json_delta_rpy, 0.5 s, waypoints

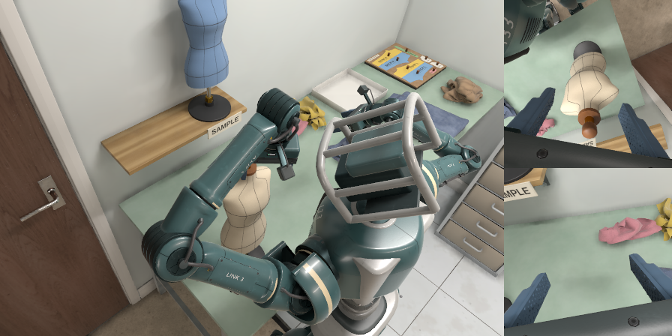R 373 -361 366, 76 10 -65, 13 -99 0, 100. L 239 143 581, 15 -6 -99, 64 77 5, 80. Base. Camera -131 559 1201, 47 -48 -74, -68 -73 4

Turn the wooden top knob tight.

{"done": true}
